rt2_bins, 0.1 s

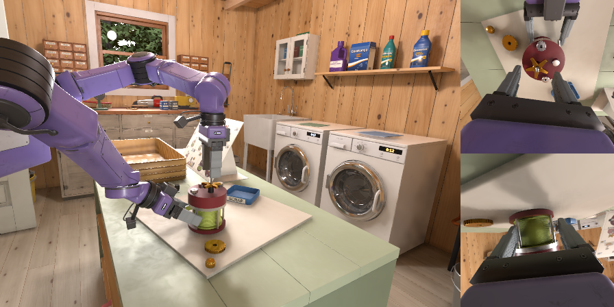R 492 203 52, 66 50 -56, -60 80 0, 80. L 550 210 185, 0 0 -100, -43 90 0, 64. Base. Camera 651 -466 394, -7 97 -23, 100 8 4

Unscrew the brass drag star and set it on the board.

0 128 128 128 128 128 128 63 128 128 124 128 128 130 81 128 128 128
